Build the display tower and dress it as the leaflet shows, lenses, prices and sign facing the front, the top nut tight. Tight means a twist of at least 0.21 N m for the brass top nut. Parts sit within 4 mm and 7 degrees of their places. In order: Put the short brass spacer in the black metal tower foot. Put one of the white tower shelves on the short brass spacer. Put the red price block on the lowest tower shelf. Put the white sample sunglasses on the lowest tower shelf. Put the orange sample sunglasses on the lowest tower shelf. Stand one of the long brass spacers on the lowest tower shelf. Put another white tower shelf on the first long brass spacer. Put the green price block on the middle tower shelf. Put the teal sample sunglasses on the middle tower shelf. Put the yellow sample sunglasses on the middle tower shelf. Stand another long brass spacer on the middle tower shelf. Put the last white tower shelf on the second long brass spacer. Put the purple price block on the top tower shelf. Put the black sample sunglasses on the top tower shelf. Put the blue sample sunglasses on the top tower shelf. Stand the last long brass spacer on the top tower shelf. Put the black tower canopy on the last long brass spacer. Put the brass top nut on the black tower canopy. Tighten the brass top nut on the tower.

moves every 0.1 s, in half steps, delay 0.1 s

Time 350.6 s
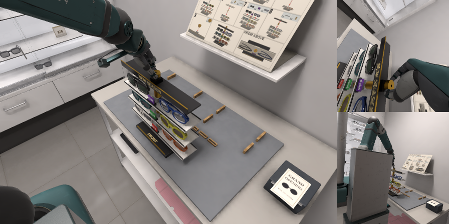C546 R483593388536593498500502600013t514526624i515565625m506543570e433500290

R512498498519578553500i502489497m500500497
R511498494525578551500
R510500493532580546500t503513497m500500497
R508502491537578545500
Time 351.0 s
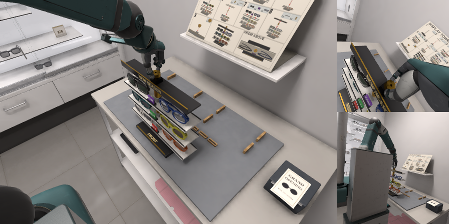C546 R483592388495600504556500583013t514526624i515566625m506544566e435500291

R505502488543574543500
R505504488549572541500t504513497m500501498
R504506486553566540500t503509498i501491498m500501499
R500506487546552533500t501503499i500497499
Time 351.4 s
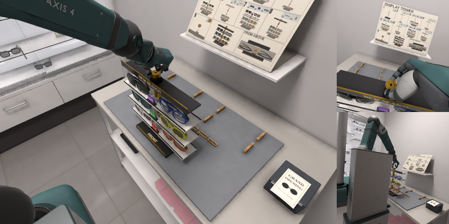C546 R484593388476587544591504541013t514527624i516566625m506544564e433499287

R501504489537536524500t500499500i500501500m500499501
R500504494521518512500t500497500i500503500
R499502498506506504500t500495500i500504500
Rt501494500i500505500m500500505
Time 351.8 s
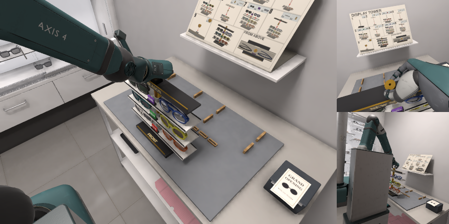C546 R484593387478566571598514517016t513525624i516569625m506544564e432499285

R500500500500500500500t501496500m500500506
Rm500500506
Rt501500500m500500505
R500500500497498499500m500500504
